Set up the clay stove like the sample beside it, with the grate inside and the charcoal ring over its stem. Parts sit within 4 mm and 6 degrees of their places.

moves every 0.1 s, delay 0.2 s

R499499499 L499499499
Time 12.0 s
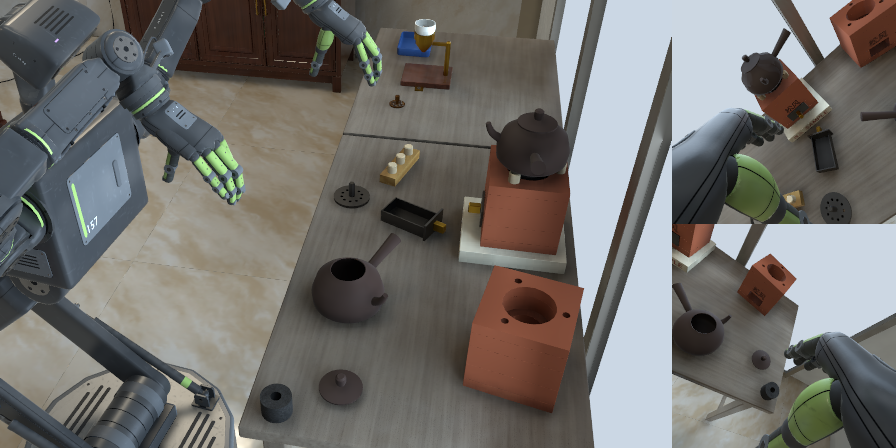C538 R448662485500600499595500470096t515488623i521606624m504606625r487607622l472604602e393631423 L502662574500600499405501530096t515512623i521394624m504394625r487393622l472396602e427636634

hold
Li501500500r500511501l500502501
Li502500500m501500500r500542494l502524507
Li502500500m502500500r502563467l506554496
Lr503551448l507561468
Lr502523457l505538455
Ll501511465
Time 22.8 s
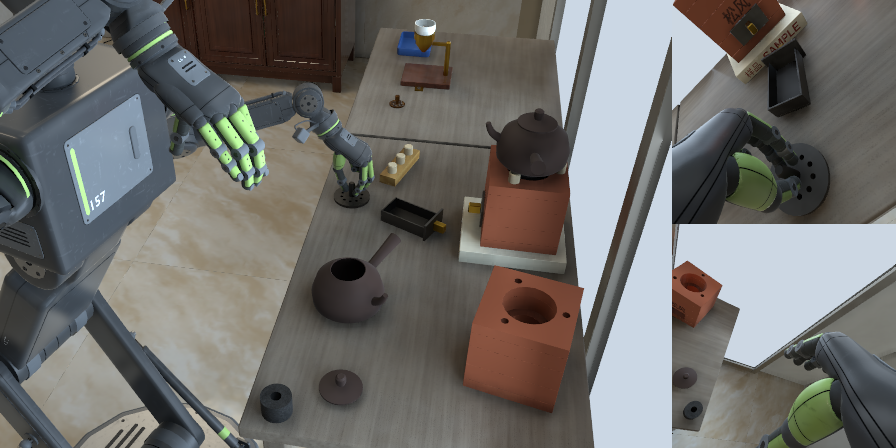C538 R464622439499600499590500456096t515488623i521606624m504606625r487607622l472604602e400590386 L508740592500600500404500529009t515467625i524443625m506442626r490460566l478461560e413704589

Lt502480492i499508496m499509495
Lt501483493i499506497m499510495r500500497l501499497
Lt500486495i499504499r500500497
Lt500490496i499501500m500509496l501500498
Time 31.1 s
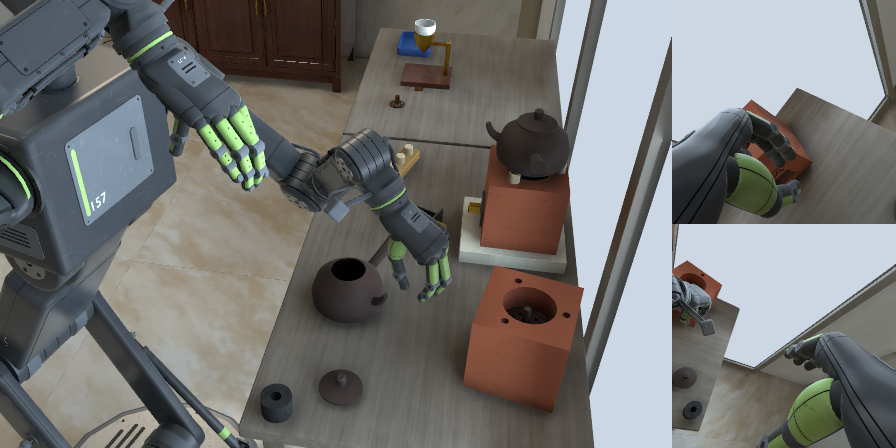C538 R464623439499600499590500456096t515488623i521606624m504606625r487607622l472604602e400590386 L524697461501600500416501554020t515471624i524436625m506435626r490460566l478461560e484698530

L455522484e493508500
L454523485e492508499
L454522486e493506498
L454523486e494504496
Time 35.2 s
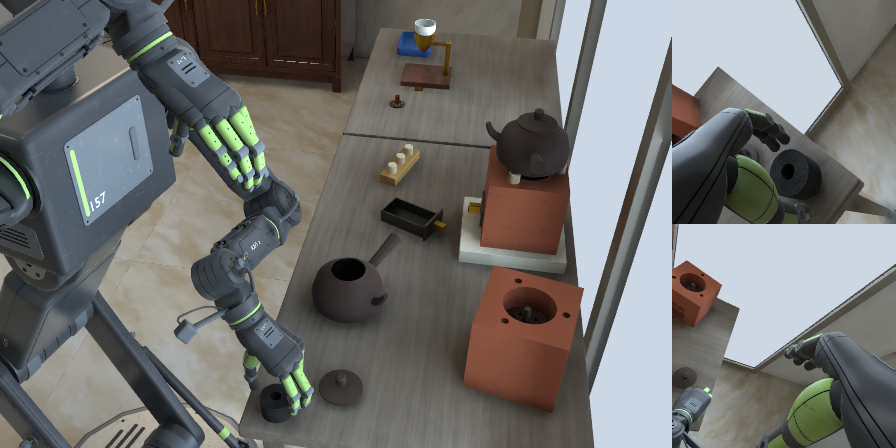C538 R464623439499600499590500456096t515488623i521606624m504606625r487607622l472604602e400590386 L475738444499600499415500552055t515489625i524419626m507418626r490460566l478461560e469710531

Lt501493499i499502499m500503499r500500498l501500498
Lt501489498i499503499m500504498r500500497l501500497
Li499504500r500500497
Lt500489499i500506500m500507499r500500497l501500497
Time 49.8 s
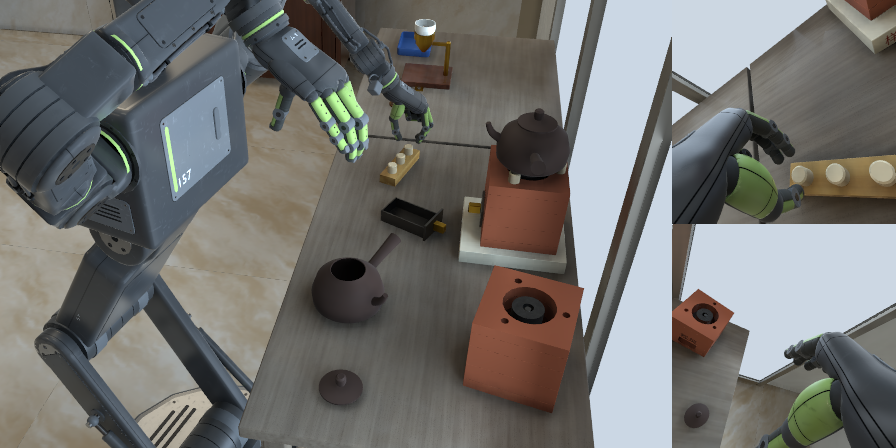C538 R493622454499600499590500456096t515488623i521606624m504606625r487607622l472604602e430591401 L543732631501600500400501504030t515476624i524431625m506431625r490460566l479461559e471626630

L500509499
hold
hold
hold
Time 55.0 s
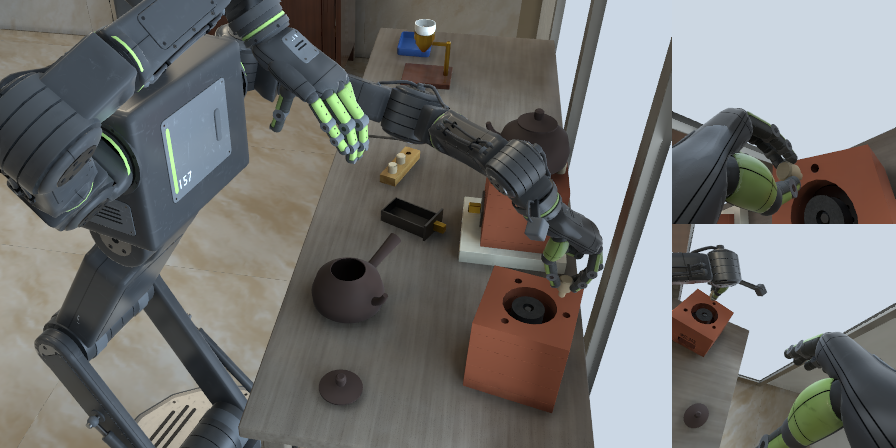C538 R493623453499600499590500456096t515488623i521606624m504606625r487607622l472604602e430590401 L589696462499600501400499504013t515467624i524440625m506437625r490457556l478458551e530660531

L501503501t501488496i499504498m500508497
Lt500491497i499503499m500506497
hold
hold
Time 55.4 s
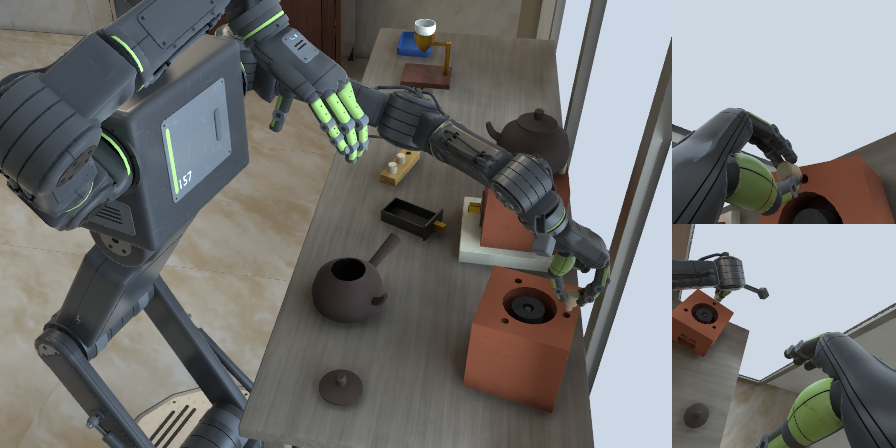C538 R493623454499600499590500456096t515488623i521606624m504606625r487607622l472604602e429590401 L590699461500600500400500504014t515467624i523440624m506437625r490457556l478458551e529661529

Lm500506498
L499499501
L499499502
hold
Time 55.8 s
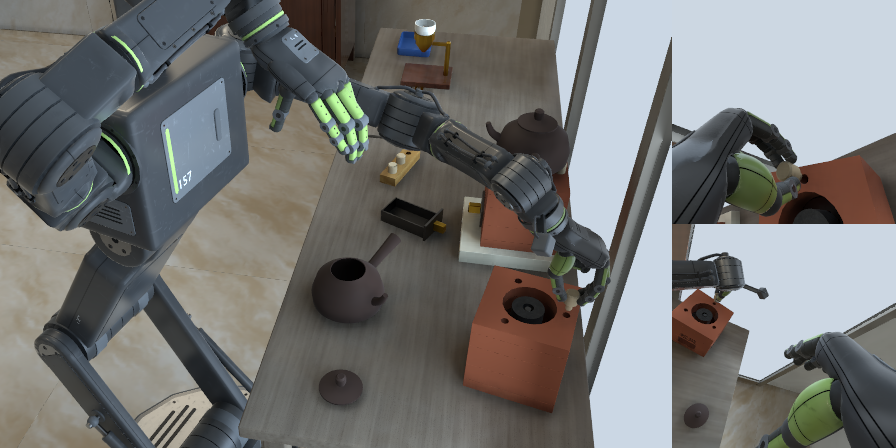C538 R493623453499600499590500456096t515488623i521606624m504606625r487607622l472604602e429590401 L590699461500600500400500504014t515467624i523440625m506437625r490457556l478458551e529661529

hold
hold
L499506500
L498513500
L498516500
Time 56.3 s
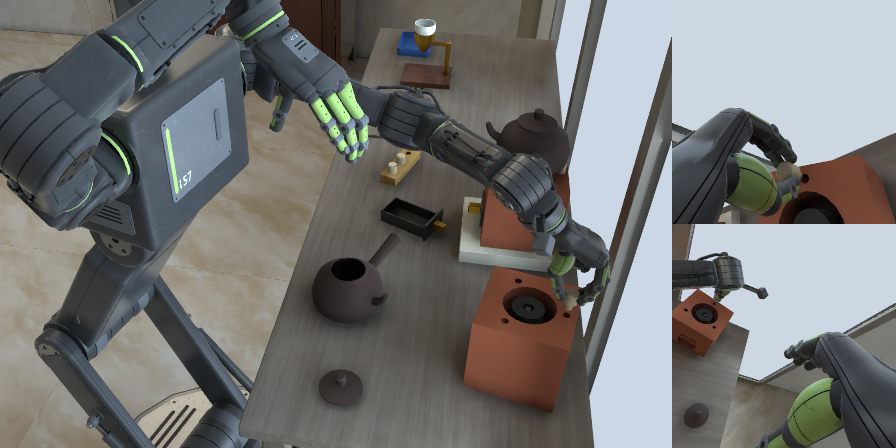C538 R493623453499600499590500456096t515488623i521606624m504606625r487607622l472604602e429590401 L591699461500600500400500504014t515467624i523440625m506437625r490457556l478458551e529662530

L499514501
L499508501
Le500498501
L499499501
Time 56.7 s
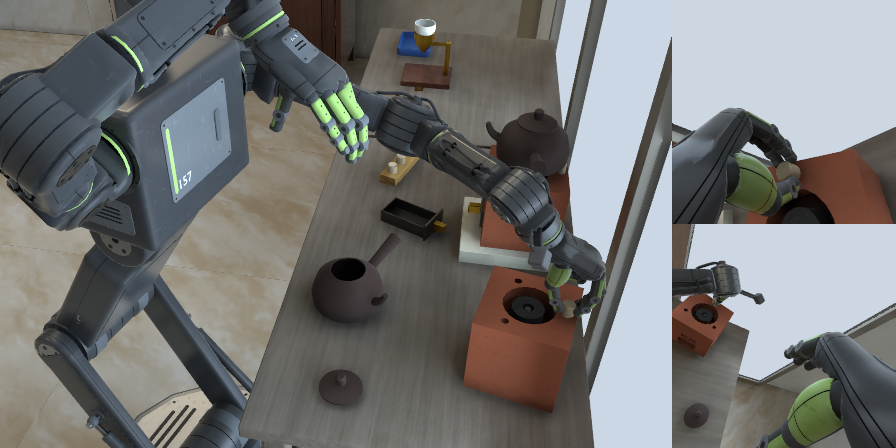C538 R493623453499600499590500456096t515488623i521606624m504606625r487607622l472604602e429590401 L590706461500600500400500504014t515467624i523440625m506437625r490457556l478458551e528665529

hold
L499499501t500493498i500503499m500505498
Lt500498500i500501500m500502500
Lt500501500i500499500m500499500
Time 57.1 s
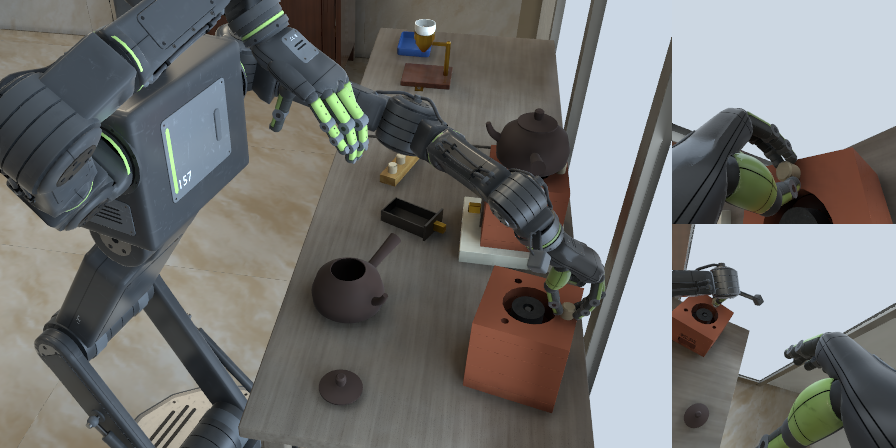C538 R493623453499600499590500456096t515488623i521606624m504606625r487607622l472604602e429590401 L590706461500600500400500504014t515467624i523440625m506437625r490457556l478458551e529664530

Lt500503500i500496500m500497500
Lt500504500i500494500m500495500
Lt500506500i500493500m500494500r500500503l500501502
Lm500497500r500501504l501502505
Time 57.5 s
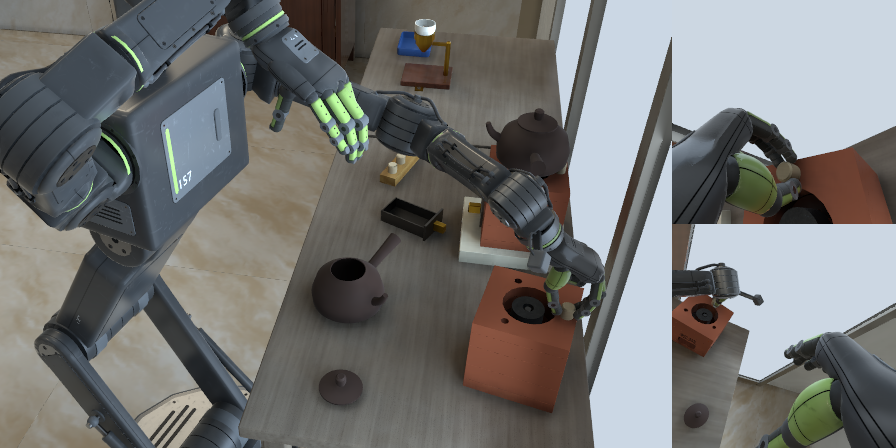C538 R493623453499600499590500456096t515488623i521606624m504606625r487607622l472604602e430590401 L590706461500600500400500504019t515470624i523438625m506435625r490457556l478458551e529664530

Lr500502507l500501504
L499497501r500501504
L499486501m501500500r500499503l500500502
L499474503r500500502
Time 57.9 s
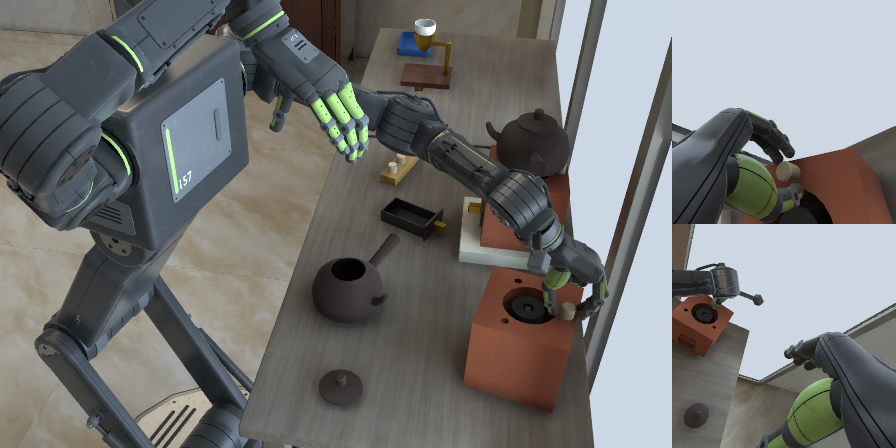C538 R493623453499600499590500456096t515488623i521606624m504606625r487607622l472604602e429590401 L590706461500600500400500504029t515475624i523432625m506430625r490459562l478460555e529664530

L498470511r500500502
L496472522l500500502
L495472535r500500502
L495472543
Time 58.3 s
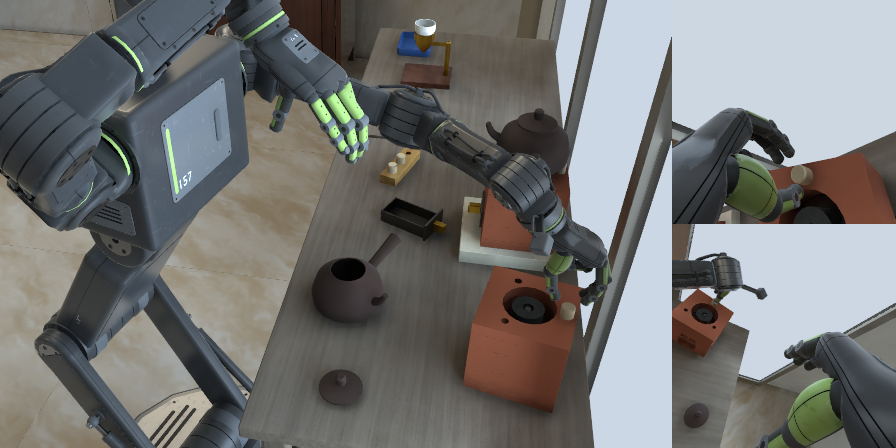C538 R493623453499600500590500456096t515488623i521606624m504606625r487607622l472604602e429590401 L590696464500600500400500504029t515475624i523432625m507431625r490459564l478460557e531661535

L495471547r500501501l501500501e507492543
L494471547
L493472547l501501501
L492473547
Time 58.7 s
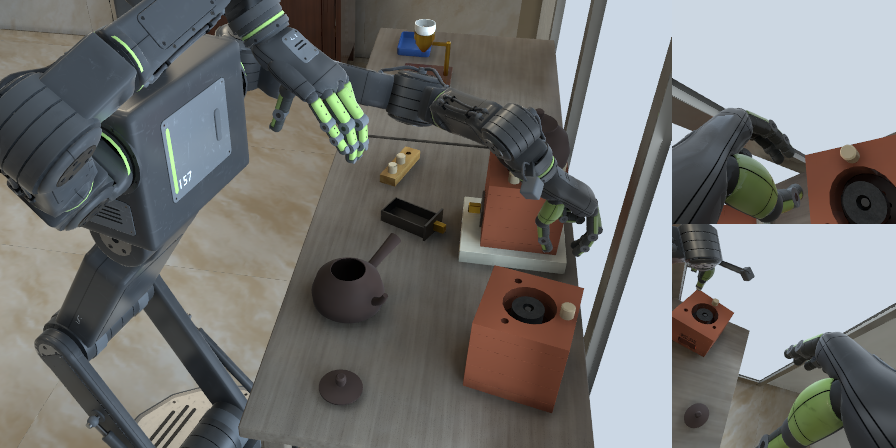C538 R493622454499600499590500456096t515488623i521606624m504606625r487607622l472604602e429590401 L588684482501600499400501504029t515475624i523432625m507431625r490459566l478460559e534658553

L491474548
L489476548
L487479549
L486482550501500501500
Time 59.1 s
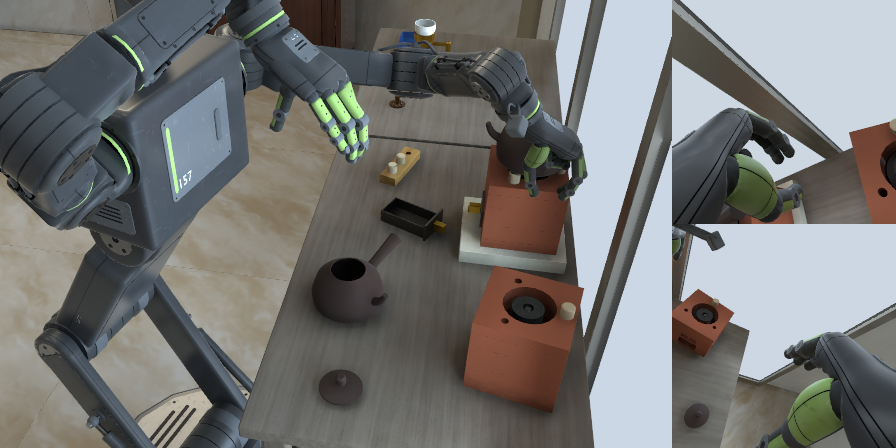C538 R493623454499600499590500456096t515488623i521606624m504606625r487607622l472604602e430590401 L584673503501600499400501504029t515475624i523432625m507431625r490460566l479461560e533656571

L484484550
L482487549e482492544
L480490549
L478493549
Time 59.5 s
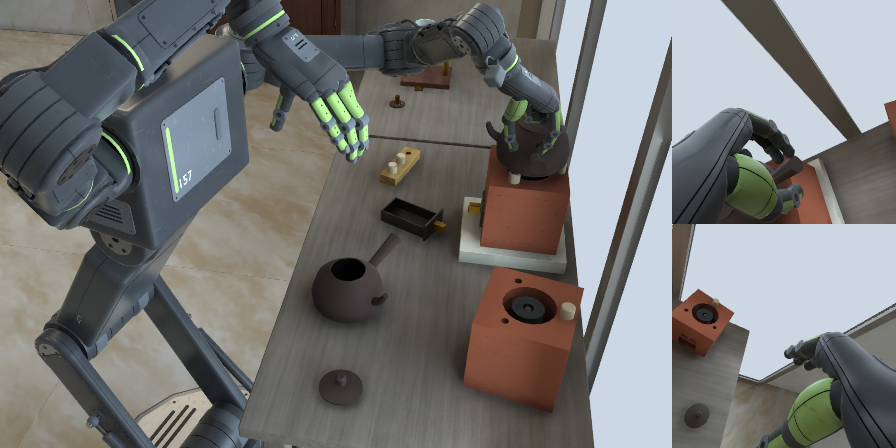C538 R494623454499600499590500456096t515488623i521606624m504606625r487607622l472604602e430590401 L578665524500600500400500504029t515475624i523432625m507431625r490460566l479461560e526653590

L477496548
L475499548
L473502547
L472505546
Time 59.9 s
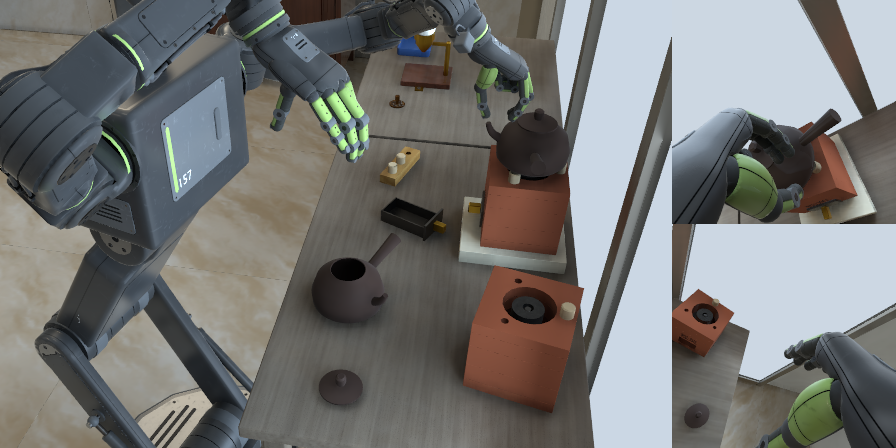C538 R494623454499600499590500456096t515488623i521606624m504606625r487607622l472604602e430590401 L569663546501600500400501504029t515475624i523432625m507431625r490460566l479461560e512649611

L471507545500500501500
L470510544e431463532
L470513544e428466523
L471515544e430472514
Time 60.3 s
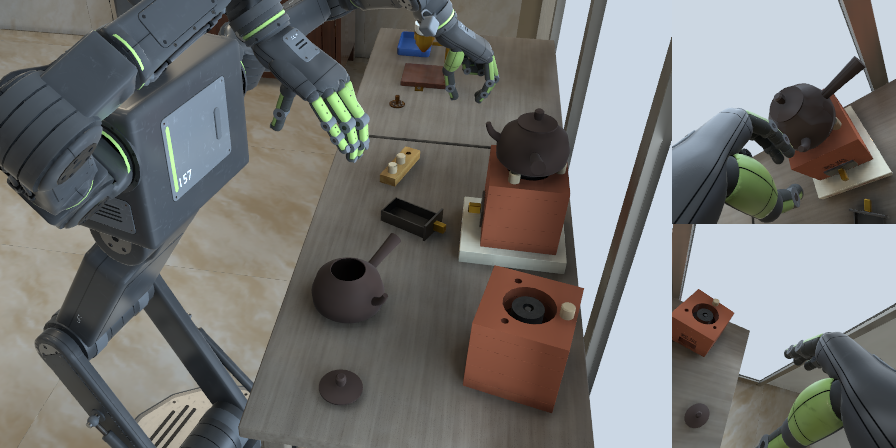C538 R494622454499600499590500456096t515488623i521606624m504606625r487607622l472604602e430591401 L557666566500600501400500505029t515475624i523432625m507431625r490460566l479461560e484636628

L473519543e436480507
L475522542
L479526540
L481529539
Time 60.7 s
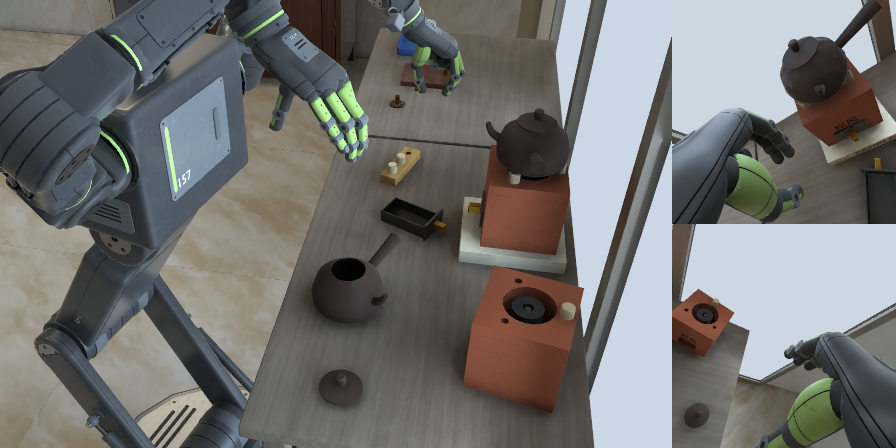C538 R493622454499600499590500456096t515488623i521606624m504606625r487607622l472604602e430591401 L545674585500600500400500504029t515475624i523432625m507431625r490460566l479461560e456626632

L484533537500500500500
L487537535
L491540532500500500500e489508500
L494542529e497511502
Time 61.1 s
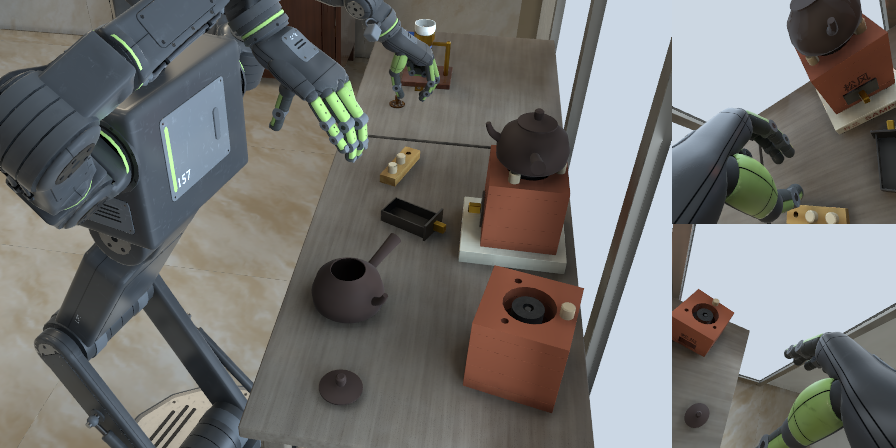C538 R493622454499600499590500456096t515488623i521606624m504606625r487607622l472604602e430591401 L537688602500600500400500505029t515475624i523432625m507431625r490460566l479461560e443625630

L498545526e507510503
L501547524e514511504
L503547520e518514505
L504544516e519516505
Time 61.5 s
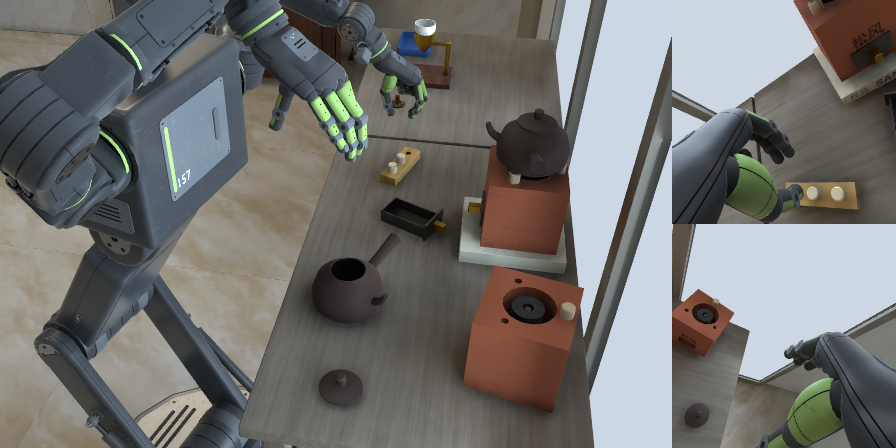C538 R493622454500600499590500456096t515488623i521606624m504606625r487607622l472604602e430591401 L535708615500600500400500505029t515475624i523432625m507431625r490460566l479461560e444630632

L503535510e516515504
L502525504e513512502
L500513500e506507501
L499503499e502504500
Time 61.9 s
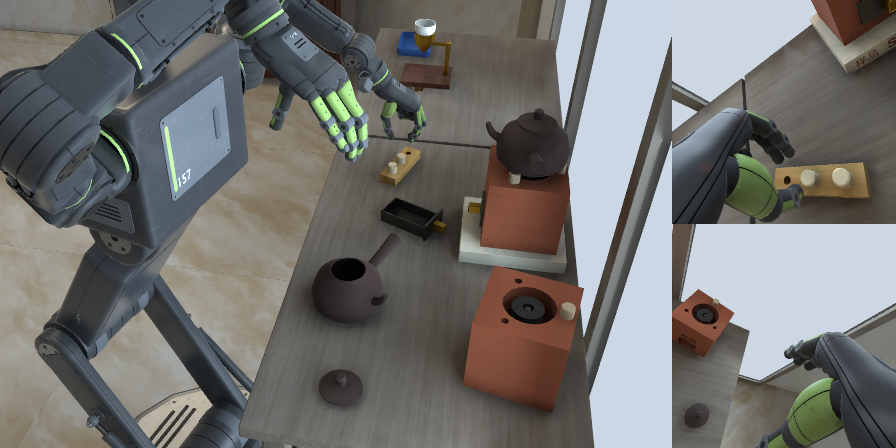C538 R493622454500600499590500456096t515488623i521606624m504606625r487607622l472604602e430591401 L537726622500600500400500504029t515475624i523432625m507431625r490460566l479461560e452636633

L499498499500500500500
hold
L500498499
L501500499
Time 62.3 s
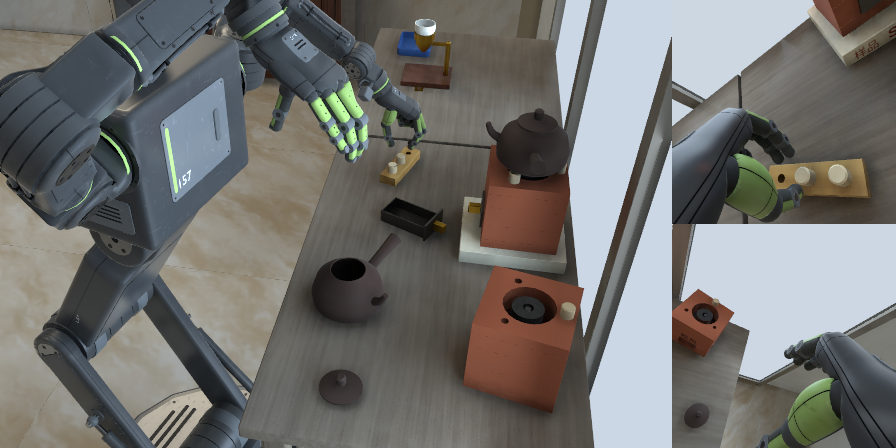C538 R493622454499600499590500456096t515488623i521606624m504606625r487607622l472604602e430591401 L537728622500600500400500504029t515475624i523432625m507431625r490460566l479461560e452636633

L501508499
L501516499
L501519499
L501517499
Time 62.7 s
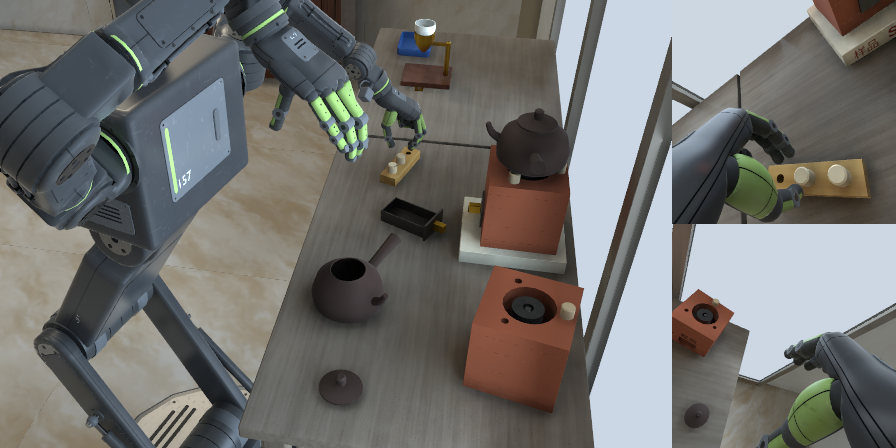C538 R493622454500600499590500456096t515488623i521606624m504606625r487607622l472604602e430591401 L537731622500600500400500505029t515475624i523432625m507431625r490460566l479461560e454638633

L500510498
L499502499
hold
hold
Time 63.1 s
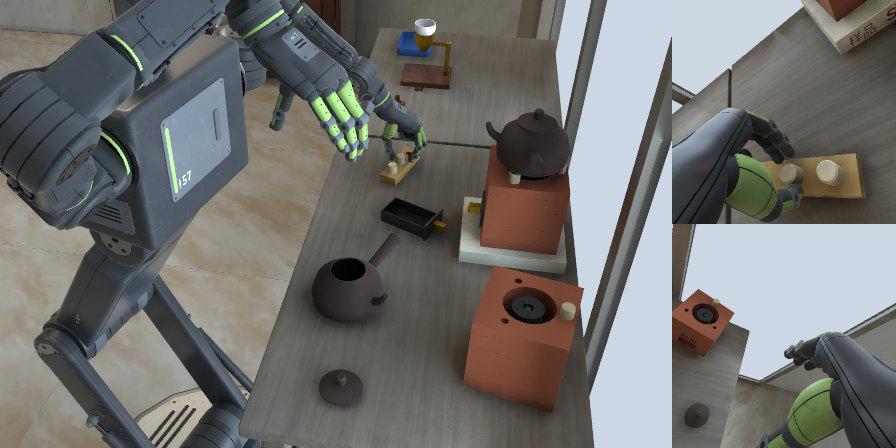C538 R493622454499600499590500456096t515488623i521606624m504606625r487607622l472604602e430591401 L538737621500600500400500505029t515475624i523432625m507431625r490460566l479461560e455642634

hold
hold
hold
L500499498
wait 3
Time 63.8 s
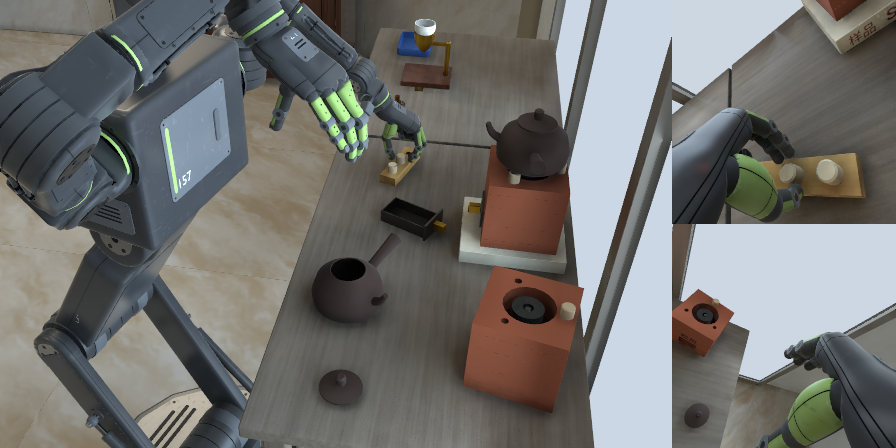C538 R493622454499600499590500456096t515488623i521606624m504606625r487607622l472604602e430591401 L537737621500600500400500504029t515475624i523432625m507431625r490460566l479461560e455642634

Lt500490500i500509500m500510500
Lt501497500i500500501m500502500l500500499
Lt500497500i500502500m500503500l500500499
Lt500502500i500504500m500505500l501500500
Li500505500m500505500l500500501
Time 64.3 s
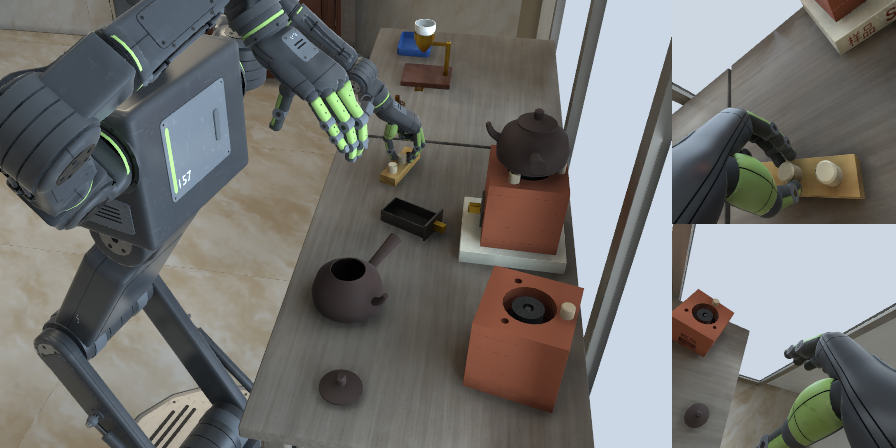C538 R493622454499600499590500456096t515488623i521606624m504606625r487607622l472604602e430591401 L537737621500600500400500504021t515471624i523435625m507435625r490460566l479461559e455642634

Li500504500m500504500
Lt501495499i500500499m499501499
Lt501489498i500502499m499503499r500500498l501500498
Lt501491498i500501499r500500497
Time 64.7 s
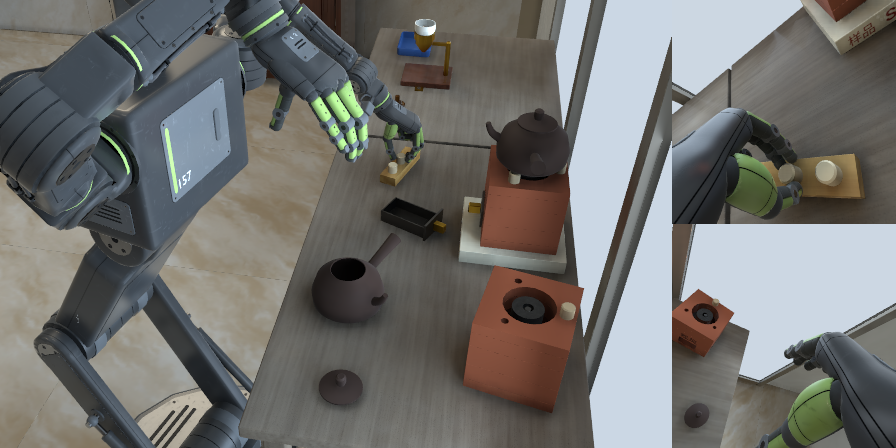C538 R493622454499600499590500456096t515488623i521606624m504606625r487607622l472604602e430591401 L538737621500600500400500504019t515473624i524439625m507439626r490460566l478461560e455642634

Li500502500l501500497
Lt500493498i499503499m500506497r500500497l501500497
Lt500491498i499504499m500507497r500500497
L499493499r500500497l501500498
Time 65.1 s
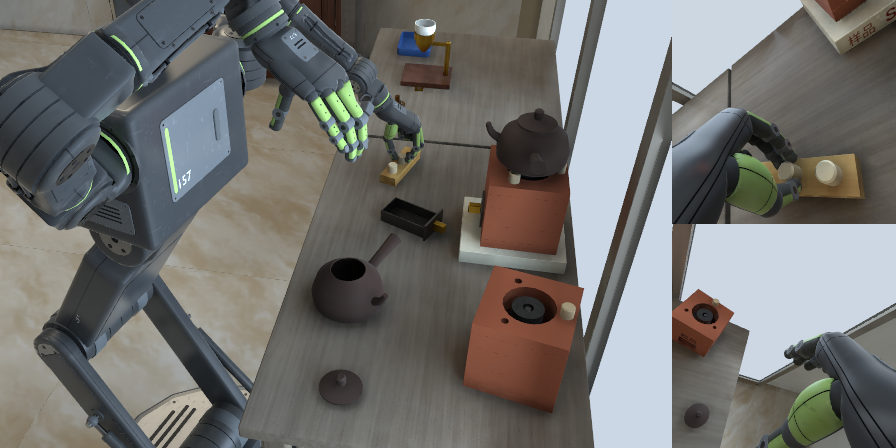C538 R493622454499600499590500456096t515488623i521606624m504606625r487607622l472604602e430591401 L537737621500600500400500504015t516469624i524439625m506438626r490460563l479461557e455642634

L499481499t500490497r500500497l500500498
L500471494l500500498e491489499
L503466485r500499497l500500498e490494499
L507464475e491496500
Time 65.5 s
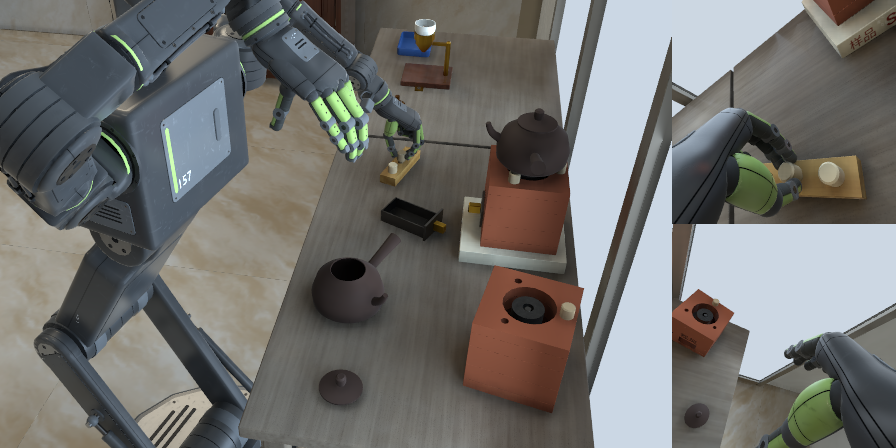C538 R493622454499600499590500456096t515488623i521606624m504606625r487607622l472604602e430591401 L537732621500600500400500504015t516469624i523440625m506439625r490460560l479461554e453639633

L509463466t499490498i499504499l500499498
L510462462
L510462461t499489497m500507497r500499499l500499499
L510463460t500487496i500505498m500508497l500499499
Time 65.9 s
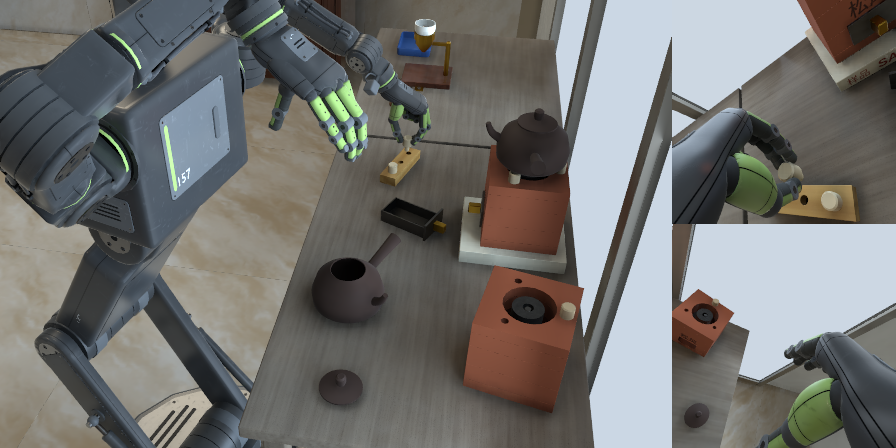C538 R493622454500600499590500456096t515488623i521606624m504606625r487607622l472604602e430590401 L541717609500600500400500504015t515469624i523440625m506439625r490460557l479460552e451638633

L510464459t500486495i499506498r499499499
L510465458t500485495i499506498m500509496r499498499l500499500e524507500
L509466457l500499500
L508467456
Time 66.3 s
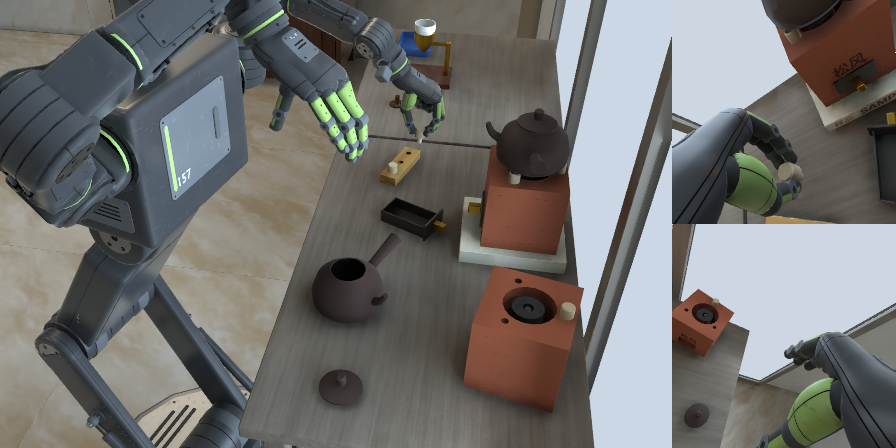C538 R493622454499600499590500456096t515488623i521606624m504606625r487607622l472604602e430591401 L545701592500600500400500504014t515469624i523440624m506439625r490458556l478459551e459639633

L508468455
L508472454501500500500
L507476451
L507482449
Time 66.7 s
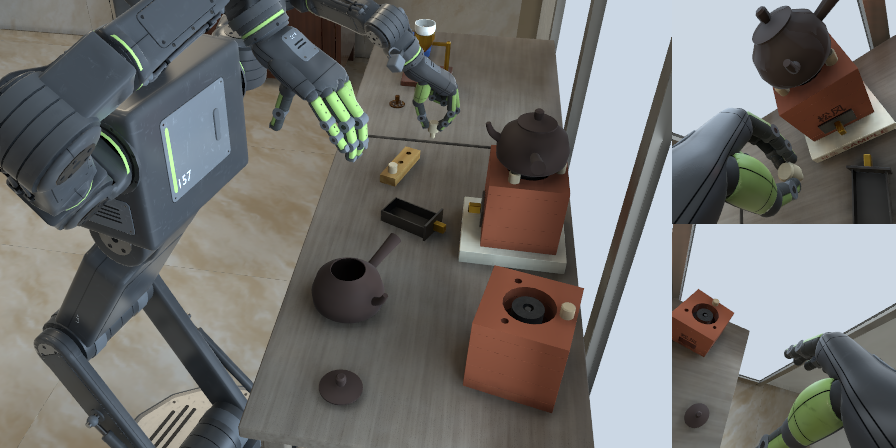C538 R493622454499600499590500456096t515488623i521606624m504606625r487607622l472604602e430591401 L549687573500600500400500504014t515468624i523440624m507439625r490457556l478458551e477641631

L507488448
L509494447500500499500
L511499447e552503463
L512503447e548502460
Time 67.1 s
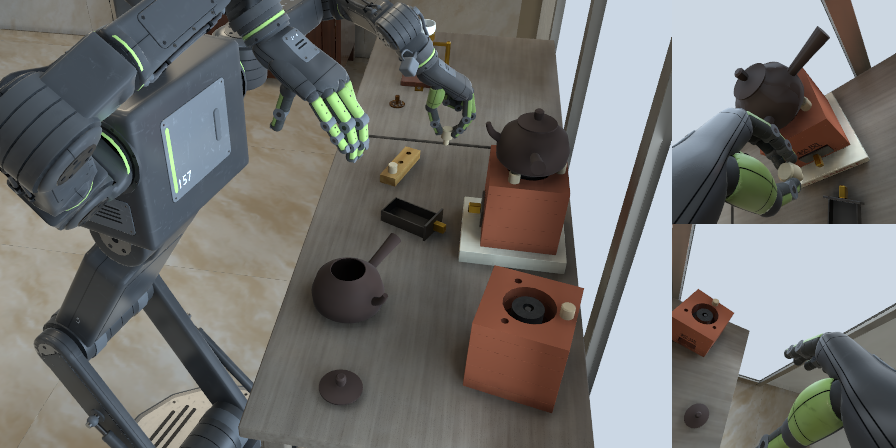C538 R494623454499600499590500456096t515488623i521606624m504606625r487607622l472604602e430591401 L553681551500600500400500504014t515468624i523440624m507439625r490457556l478458551e501644619

L513505448e542502458
L513508449
L514508449
R498499500 L515510449
